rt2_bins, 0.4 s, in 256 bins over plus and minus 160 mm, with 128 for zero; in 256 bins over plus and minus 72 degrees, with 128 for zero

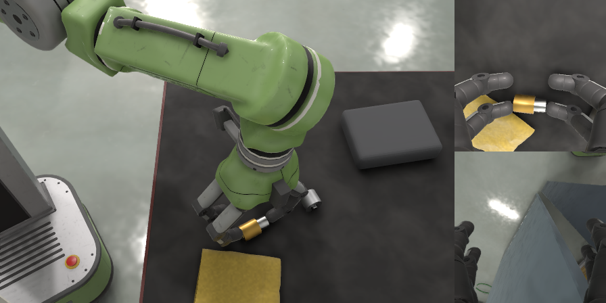R 499 -628 162, 0 0 -100, 0 100 0, 126, tips 18 -74 147, 18 74 147, -18 74 147, -18 -74 147. L 652 446 9, -2 -13 -99, 1 99 -13, 36, tips 18 26 130, 18 -26 131, -18 -27 131, -18 27 131. Camera 884 293 590, -48 27 -84, 52 86 -2

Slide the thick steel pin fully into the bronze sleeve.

0 128 128 128 128 128 128 0 128 128 128 128 128 128 128 128 128 128 128 128 128 128 128 128 128 128 203 128 130 128 128 128 128 128 128 128 128 128 129
